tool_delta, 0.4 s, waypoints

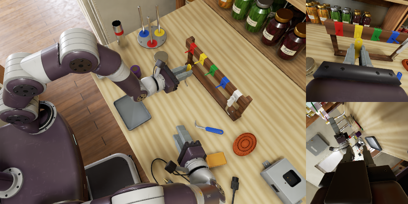R 23 694 215, -31 33 89, -28 86 -42, 35. L 67 691 468, 84 24 49, 50 3 -87, 18. Camera 831, -9 89 44, 100 10 0

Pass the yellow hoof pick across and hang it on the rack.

R500500500500500500500 L503498523500500500482
